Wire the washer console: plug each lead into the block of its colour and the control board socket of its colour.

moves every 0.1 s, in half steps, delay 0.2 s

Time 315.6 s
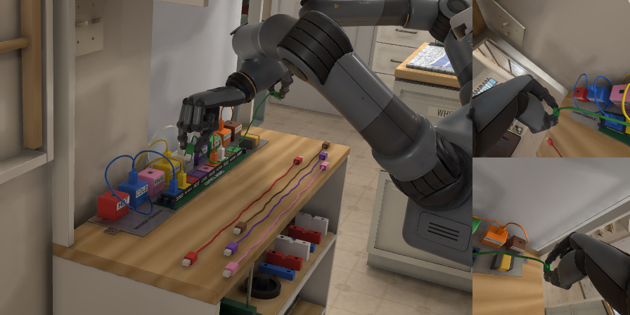C519 R535605687506596526439483577002t515535623i525561625m506545563r486543557e633549675 L487605576477592468579537548002t513468623i524444625m506455563r486458556e535544518

R491492544465510528500t502508498i499492498 L518492606544468520500e503502584
R497496544465510528500t503510497i499490497 L526498607544468520500e515498590
R502498543465510528500t502508498i499492498 L533502611544468520500e521502592
R506504542465512526500i499491497 L541506614544468520500e517514591
R508508539467512527500 L546512616542468519500e518524589
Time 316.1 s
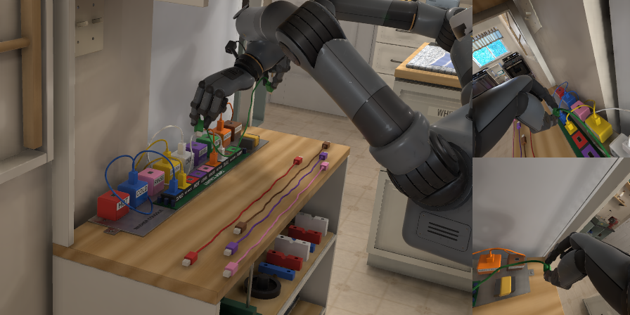C519 R532602698482598494451496587002t516535623i525561625m506545563r486543557e641556681 L492602606466594497554522581002t513468623i524444625m506455563r486457556e535543541

R509510535467510527500 L550518613541470516500e522530588
R513510530468510525500t503508498 L555524610541472516500
R514512526471508524500 L558532607538474518500
R514514520473508522500 L561540604536476517500
R514514515480506516500 L559550593528482512500
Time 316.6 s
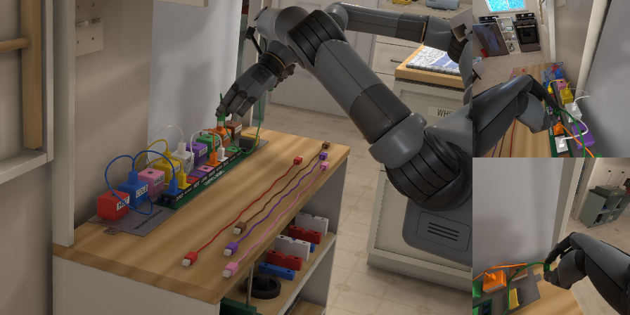C519 R533604707458585469459513590002t516534623i525561625m506545563r486543557e651564685 L505607638449584519526494596002t513468623i524444625m506455563r486457556e541550566

R512510508489504507500 L551560579
R508506503 L536562555504498501500
L520558528
R501502498 L505538510
R501500498 L499516502
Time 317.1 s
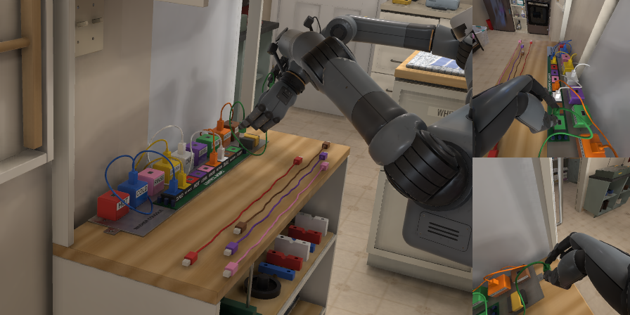C519 R536606710449576460461520590002t516534623i525561625m506545563r486543557e657569686 L518622659442577525515480597002t513468623i524444625m506455563r486457556e551565587

hold
hold
hold
L498500499502500501500
L487506502506490500500
L477512505509480499500
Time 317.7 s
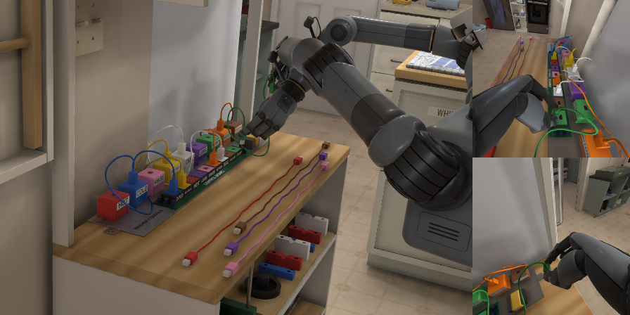C519 R536606710449577461461520590002t516534623i525561625m506545563r486543557e657569686 L518626659441577526516480597002t513468623i524444625m506455563r486457556e552568588

L477516507509482499500
L483514505506488500500
L493510502504494499500
L498508499
L498508499
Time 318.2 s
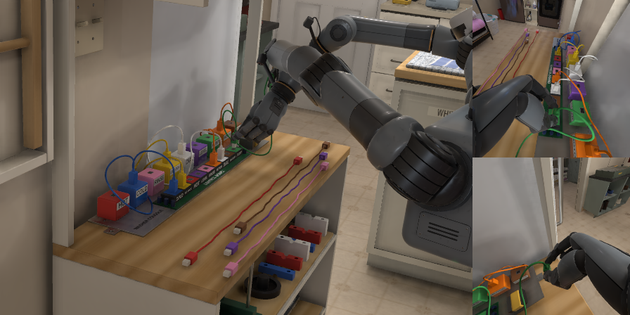C519 R536606710449577461461520590002t516534623i525561625m506545563r486543557e657569686 L513629660439576523503474596002t513468623i524444625m506455563r486457556e552573590

L498506499502498501500
L501506498504496499500
L501506496505496498500
L500508500
L498508506497498501500
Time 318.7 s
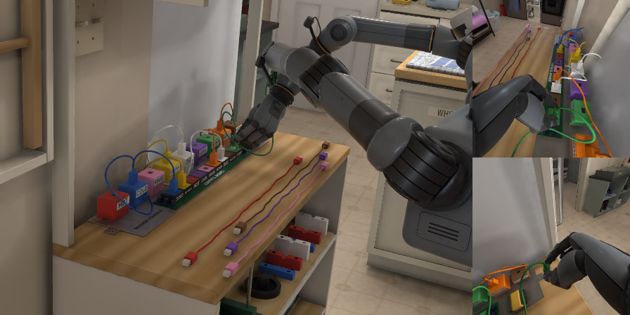C519 R536606710449577461461520590002t516534623i525561625m506545563r486543557e657569686 L513630660439576523501471596002t513468623i524444625m506455563r486457556e551574590

L497510503501498498500
L496508499508498496500
L497504497505500498500
L500500500498500499500
L501500503496500501500
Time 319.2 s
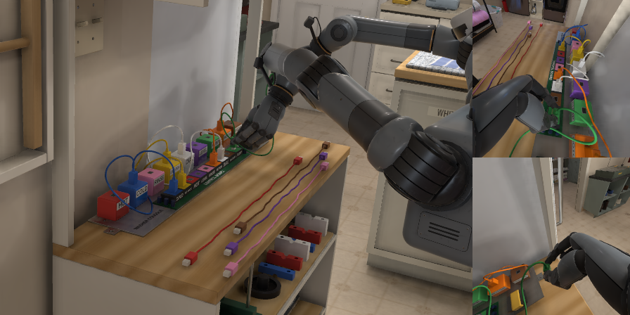C519 R536606710449577461461520590002t516534623i525561625m506545563r486543557e657569686 L513631660439576525499468595002t512468623i524444625m506455563r486457556e550575590

hold
hold
hold
L500500500t503489497i499511496
Lt500499500i500501500
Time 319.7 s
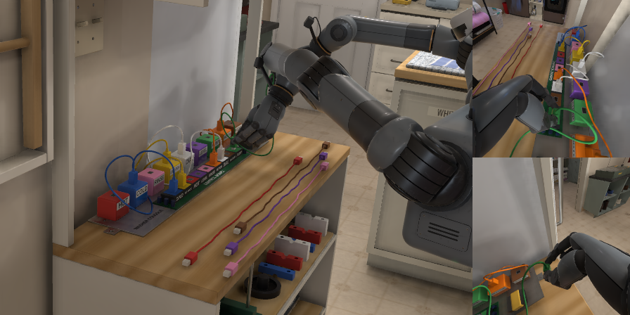C519 R536606710449577461461520590002t516534623i525561625m506545563r486543557e657569686 L513631660439576523499470595002t512468623i524444625m506455563r486457556e551575590

Lt500501500i500499500
Lt500502500i500499500
Lt500502500i500498500
Lt500503500i500498500
Lt503505500i501493499m500501504r500501504
Lt504503500m500502507r500501505
Lt504500500m500501508r500500506
Lt502498500i500499500m500500507r500501505
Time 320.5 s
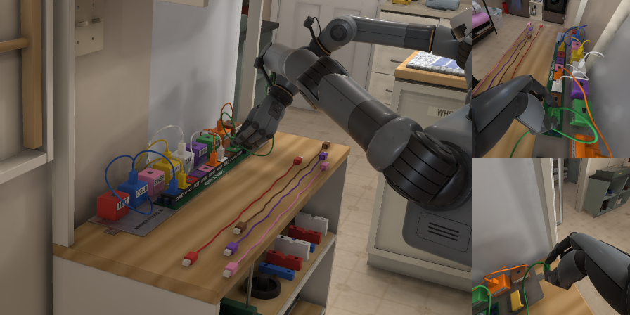C519 R536606710449577461461520590002t516534623i525561625m506545563r486543557e657569686 L513631660439576523499470595010t513474623i525438625m506456565r487458558e551575590

L500498500497504501500t501498500m500500505r500501505
L500496500496508501500m500500503
L500490500493514502500
L498484499490516503500t501500500
L497480501489516502500
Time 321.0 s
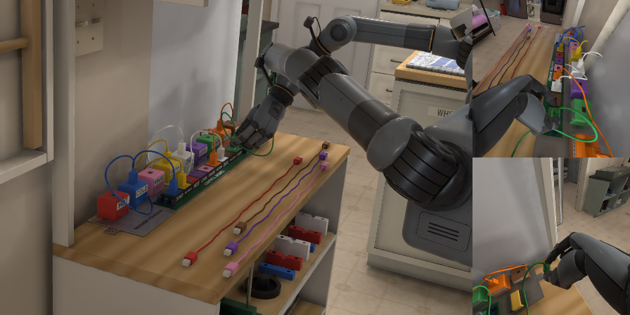C519 R536606710449577461461520590002t516534623i525561625m506545563r486543557e657569686 L513631660440576524502471596010t516472623i525435625m506457574r487459566e551575590

L499480502489514500500
L502482501493510502500
Lr500500501
L500498500500502500500
hold
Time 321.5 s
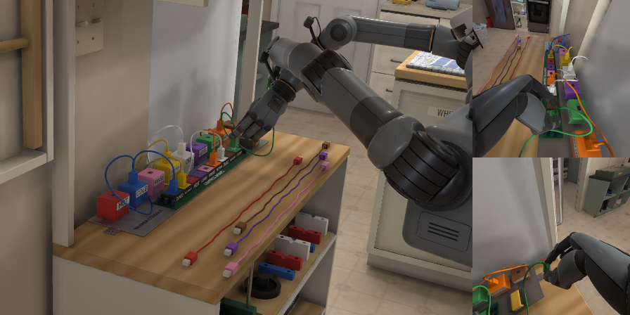C519 R536606710449577461461520590002t516534623i525561625m506545563r486543557e657569686 L513626661441577525515480597010t517472623i525435625m506456574r487459566e552571590

hold
Lt500496500i500504500
L501500498
Lt500496500i500504500
Lt500497500i500504500
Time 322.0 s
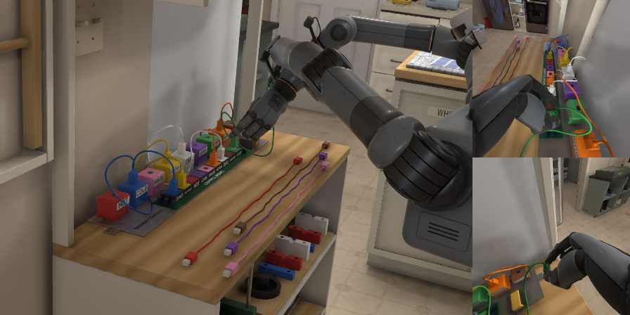C519 R536606710449577461461520590002t516534623i525561625m506545563r486543557e657569686 L513626661442577526516480597006t517469623i525438625m506456574r487459567e552571589

Lt500497500i500504500
Lt500497500i500504500
Lt500497500
Li500503499
Lt501490497i499511496m500500498r500500498
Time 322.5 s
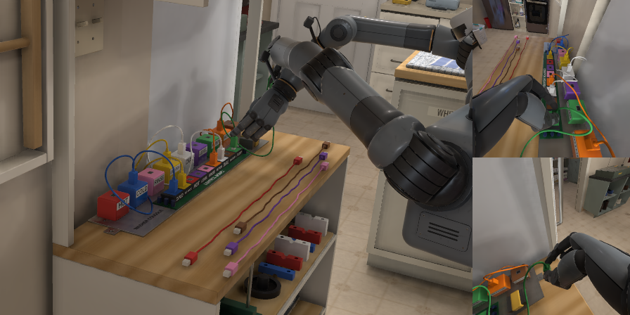C519 R536606710449577461461520590002t516534623i525561625m506545563r486543557e657569686 L513626661442577526516480597000t517465623i524444625m506456574r487459567e552571589

Lt500499500i500501500m500500501r500501500
Lt500493498i499506498m500500499r500500499
Lt501485495i499514494m500500497r500500497
Lt502484494i499515493
Lt501487495i499513494m500500497r500500497
Lt501490497i499510496m500500497r500500497
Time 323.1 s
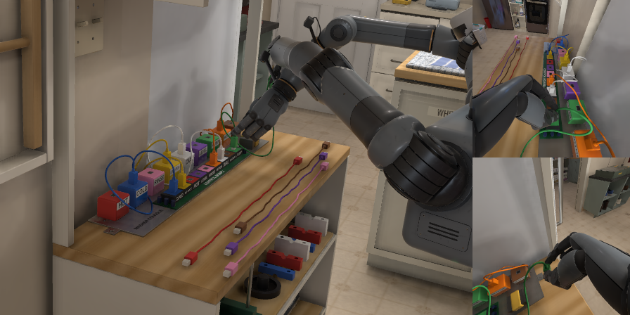C519 R536606710449577461461520590002t516534623i525561625m506545563r486543557e657569686 L513626661442577526516480597000t517462623i524447624m506456573r487459565e552571589

Lt500493498i499508497m500500497
Lt500494498i499506498m500500497r500500497
Lt500496499i499504499m500500497
Lt500497499i500503499r500499498
L498502499t500498500i500502500r500499500
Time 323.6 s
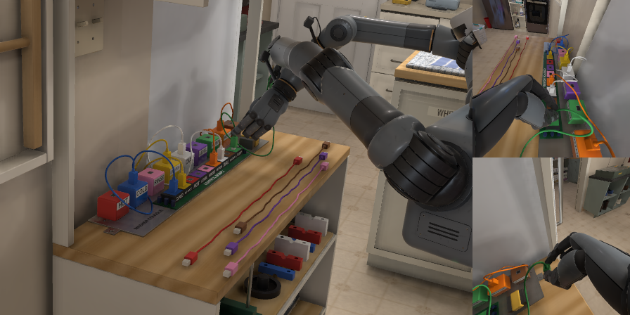C519 R536606710449577461461520590002t516534623i525561625m506545563r486543557e657569686 L513626661442577526516480597000t517462623i524448624m506456567r487459560e552571589

L498504499i500501500m500500502r500499501
L498506499t500498500m500500503r500500503
Lm500500504
L500510500m500500503r500501503
L500514500m500500503
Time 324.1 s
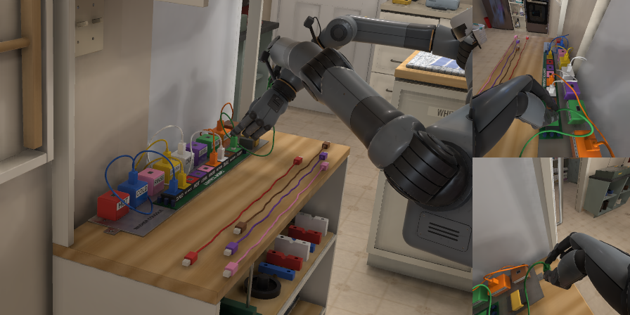C519 R536606710449577461461520590002t516534623i525561625m506545563r486543557e657569686 L513626661441577526516480597000t517462624i524448625m506456568r487458560e552571589

L500518500
L497520501t500498499r500500502
L495520502m500500501
L496522501
L498524499m500500501
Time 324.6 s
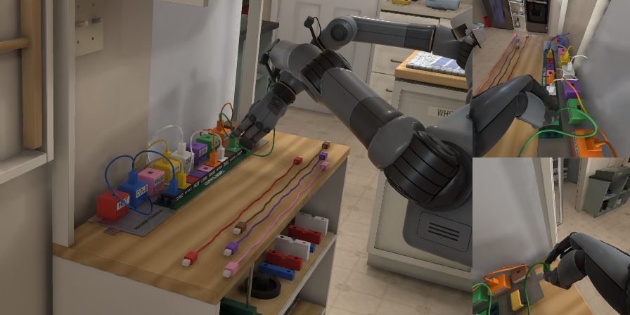C519 R536606710449577461461520590002t516534623i525561625m506545563r486543557e657569686 L512628661441577526516479597000t517463624i524448625m506456572r487459563e551572589

L501526498
L498522499
L499520502
L501520504
L500520506
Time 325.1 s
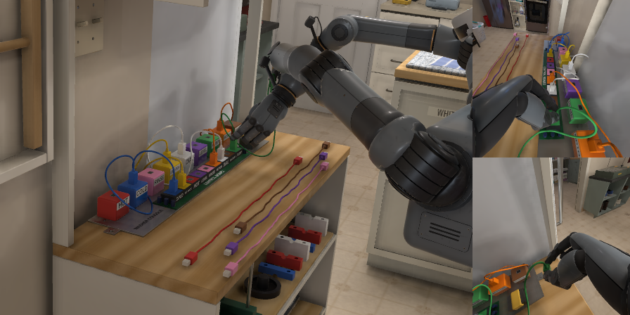C519 R537606709449577461461520590002t516534623i525561625m506545563r486543557e657569686 L513629660441576526516479597000t517464624i524449624m506456573r487459565e551572589

L498514506
L497502503
L497496503
hold
L499498502
